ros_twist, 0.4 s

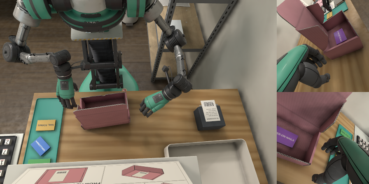R 406 -110 896, -9 1 -100, 99 -8 -10, 71, tips 15 4 125, 21 89 126, 4 90 125, -12 91 122, -28 92 108. L 488 238 902, 4 -10 -99, -29 95 -11, 25, tips 15 -26 124, 21 -67 125, 4 -66 125, -13 -67 122, -28 -69 109. Base. Camera 776 121 1696, -42 9 -90, 10 99 5

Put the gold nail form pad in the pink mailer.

right_twist: {linear: {x: 0.084, y: -0.213, z: -0.039}, angular: {x: -0.01, y: -0.03, z: -0.11}}
right_gripper: {position: 0.071}
right_thumb: {thumb_x: 0.000, thumb_y: 0.000, thumb_z: 0.000}
right_index: {index_x: 0.000, index_y: 0.000, index_z: 0.000}
right_middle: {middle_x: 0.000, middle_y: 0.000, middle_z: 0.000}
right_ring: {ring_x: 0.000, ring_y: 0.000, ring_z: 0.000}
right_little: {little_x: 0.000, little_y: 0.000, little_z: 0.000}
left_twist: {linear: {x: 0.000, y: 0.000, z: 0.000}, angular: {x: 0.00, y: 0.00, z: 0.00}}
left_gripper: {position: 0.026}
left_thumb: {thumb_x: 0.000, thumb_y: 0.000, thumb_z: 0.000}
left_index: {index_x: 0.000, index_y: 0.000, index_z: 0.000}
left_middle: {middle_x: 0.000, middle_y: 0.000, middle_z: 0.000}
left_ring: {ring_x: 0.000, ring_y: 0.000, ring_z: 0.000}
left_little: {little_x: 0.000, little_y: 0.000, little_z: 0.000}
cmd_vel: {linear: {x: 0.000, y: 0.000}, angular: {z: 0.000}}
